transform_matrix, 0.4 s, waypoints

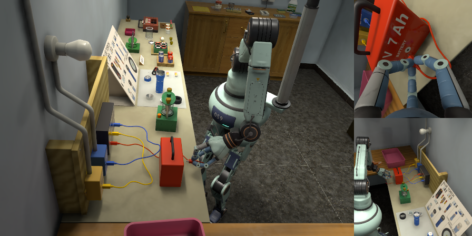R 458 139 76, 54 -52 -67, -49 45 -74, 4, tips 0 -6 141, 11 4 144, -11 4 144. Base. Camera 1160 603 874, -62 -52 -59, -69 72 10
matrix: -0.688 -0.490 0.535 0.458 -0.725 0.453 -0.518 0.139 0.011 -0.745 -0.667 0.076; gripper: 0.004; thumb: 0.000 -0.006 0.141; index: 0.011 0.004 0.144; middle: -0.011 0.004 0.144
base: 0.000 0.000 0.000

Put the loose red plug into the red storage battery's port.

matrix: -0.669 -0.465 0.579 0.471 -0.743 0.422 -0.519 0.125 -0.003 -0.778 -0.628 0.060; gripper: 0.005; thumb: 0.000 -0.002 0.139; index: -0.015 -0.002 0.127; middle: 0.015 -0.002 0.127
